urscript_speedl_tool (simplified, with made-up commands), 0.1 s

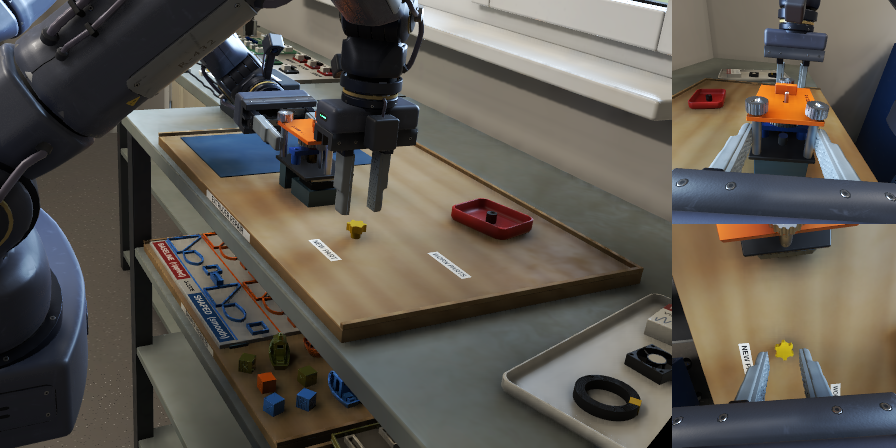R 55 343 894, -1 100 0, 90 1 44, 32. L -22 325 1071, 45 13 -88, -89 0 -45, 65. Camera 405, 3 39 92, 100 -8 0

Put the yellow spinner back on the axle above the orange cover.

right: speedl(in_tool([0.000, 0.000, 0.000, 0.00, 0.00, 0.00]), a=5)
right: rq_move(181)
left: speedl(in_tool([0.000, 0.000, 0.000, 0.00, 0.00, 0.00]), a=5)
left: rq_move(126)
